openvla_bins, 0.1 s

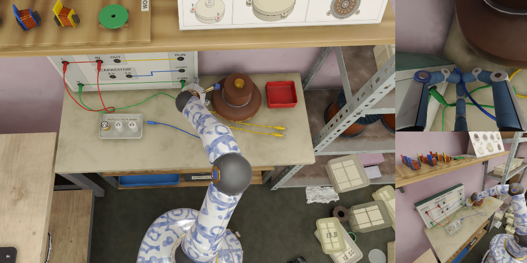R -4 -150 1237, 11 -24 96, -10 96 25, 7, tips 0 -11 130, 10 5 132, -11 6 132. Base. Camera 1129, -1 -36 -93

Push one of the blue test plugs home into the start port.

127 129 117 134 133 118 0 128 129 128 128 128 128 128 128 128 128 128 128
